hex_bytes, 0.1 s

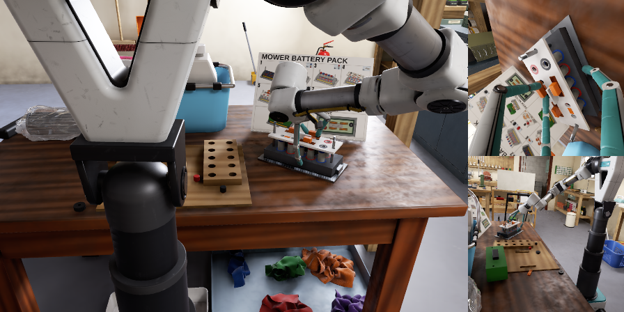R 238 493 1047, 36 76 54, -93 34 14, 75, tips 0 -19 199, 81 47 199, -17 9 200. Base. Camera 596, 0 47 88, 100 0 0

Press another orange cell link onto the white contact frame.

80A800818800800800A93800800800800800800800800800800800800
